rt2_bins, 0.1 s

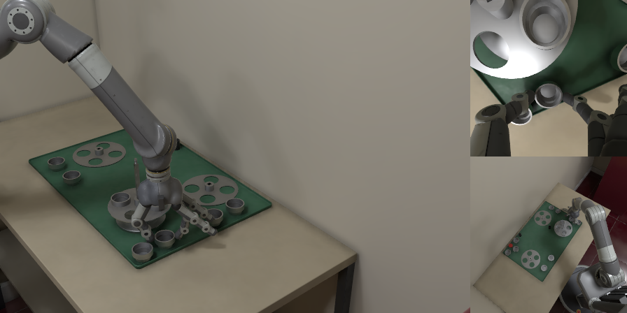R 662 -105 43, 2 0 -100, 100 0 2, 51, tips 0 -38 176, 30 125 157, 0 36 178, -30 124 157. Base. Camera 653 -1401 999, 13 86 -49, 99 -15 0

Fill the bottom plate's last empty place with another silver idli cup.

0 128 129 133 128 128 125 197 128 133 127 128 125 131 128 121 126 128 126 130 128 128 128
